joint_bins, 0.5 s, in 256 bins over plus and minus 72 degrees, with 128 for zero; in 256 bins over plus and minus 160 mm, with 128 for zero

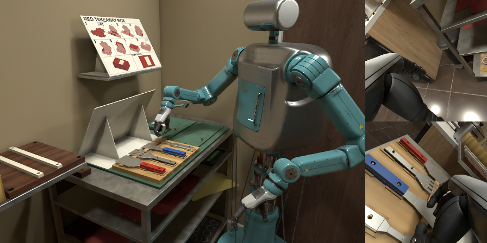R joints 27 35 -28 105 49 -69 -9, 475 -188 946, 2 1 -100, 74 67 2, 19, tips 17 23 106, 17 70 107, 7 44 74. L joints -35 28 4 120 15 -43 16, 270 330 804, 0 0 -100, -100 0 0, 96, tips 15 12 123, 21 -106 124, 4 -106 125. Torso joints 401. Base. Camera 699 999 1432, -25 -91 -32, -96 26 0

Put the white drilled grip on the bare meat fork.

106 157 149 130 159 141 105 51 128 128 128 128 128 128 128 128 128 128 128 128 128 128 128 128 255 128 128 128 128 128 128 128 128 128 128 128 128 128
